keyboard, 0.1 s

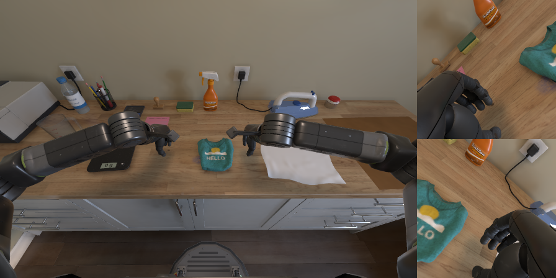R 149 452 363, 0 100 0, 0 0 100, 33, tips 15 23 125, 21 71 125, 4 71 126, -12 72 121, -28 74 109. L -157 454 362, 1 100 0, -14 0 -99, 34, tips 15 -22 124, 21 -71 125, 4 -71 125, -12 -72 122, -27 -74 109. Base. Head 0 48. Camera 1481, 0 74 67, 100 -1 0

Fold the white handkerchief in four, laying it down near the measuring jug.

R> d1 L> d1 B 0 -16 0.0
